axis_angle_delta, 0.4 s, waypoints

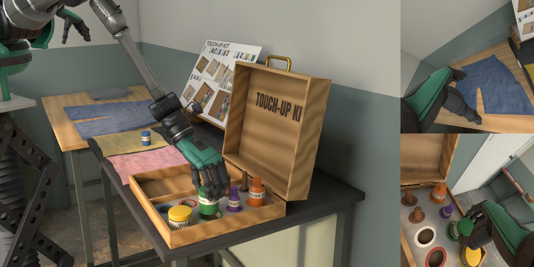R 180 -708 91, 1 0 -100, 12 -99 0, 42, tips 16 17 124, 21 74 125, 4 74 125, -12 68 122, -28 70 109. L 479 287 384, 0 0 -100, -100 1 0, 96, tips 15 12 123, 21 -106 124, 4 -106 125, -13 -107 122, -28 -104 102. Base. Camera -451 -1261 509, 70 64 -31, 66 -75 -3

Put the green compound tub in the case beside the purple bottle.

right position: 0.1 0.0 -0.5; rotation: -0.95 0.20 0.25 0.2; gripper: 2.7; thumb: 0.1 0.9 -0.1; index: 0.0 -0.5 -0.1; middle: 0.0 -0.4 -0.1; ring: 0.0 0.0 0.0; little: 0.0 0.0 0.0
left position: 0.0 0.0 0.0
base: 0.0 0.0 0.0
